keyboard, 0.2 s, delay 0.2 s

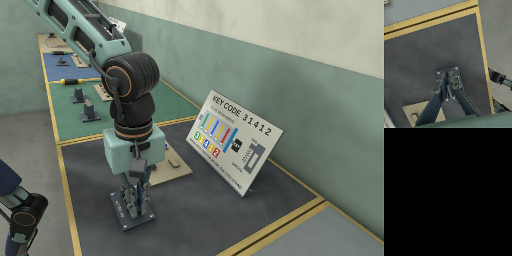R -82 391 344, 0 100 -1, -86 0 -52, 6. Camera 437, 4 49 87, 100 -9 0

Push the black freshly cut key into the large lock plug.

> z14
